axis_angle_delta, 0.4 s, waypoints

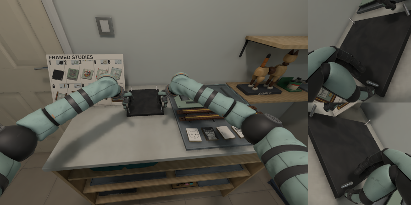R 679 -107 64, 0 0 -100, 90 44 0, 30, tips 13 18 104, 18 61 105, 3 61 105. L 679 71 66, 1 0 -100, -90 44 0, 30, tips 13 -18 104, 18 -60 105, 4 -61 105. Base. Head -6 27. Camera 189 -9 471, 78 -9 -62, -10 -100 2

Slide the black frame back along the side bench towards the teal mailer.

right position: 0.1 0.2 -2.8; gripper: 3.0; thumb: 0.0 0.0 0.0; index: 0.0 -0.1 0.1
left position: 0.1 0.1 -2.9; rotation: 0.12 0.99 0.01 0.6; gripper: 3.0; thumb: 0.0 0.1 0.0; index: 0.0 0.0 0.0; middle: -0.1 0.0 0.0
base: 0.0 0.0 0.0
